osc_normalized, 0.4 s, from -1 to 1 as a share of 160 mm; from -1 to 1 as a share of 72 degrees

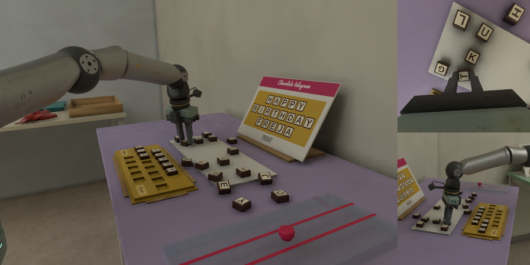R 628 478 30, 12 7 -99, 51 -86 0, 27. Camera 325 -421 322, 35 90 -27, 93 -38 -4

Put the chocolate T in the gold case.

[-0.008, -0.007, 0.128, -0.001, 0.000, -0.014, 0.58]
